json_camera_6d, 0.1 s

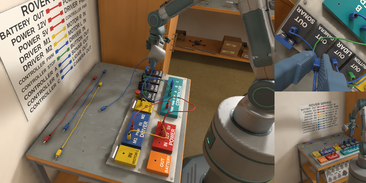R 83 -142 1091, -5 78 63, 16 63 -76, 11. Base. Camera 726, 5 -76 -65
{"arm": {"position": [0.083, -0.142, 1.091], "rotation": [0.987, -0.058, 0.153, 0.155, 0.628, -0.763], "gripper": 0.011}, "base": [0.000, 0.000, 0.000]}

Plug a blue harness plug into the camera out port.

{"arm": {"position": [0.081, -0.116, 1.105], "rotation": [0.994, -0.005, 0.108, 0.087, 0.627, -0.774], "gripper": 0.000}, "base": [0.000, 0.000, 0.000]}
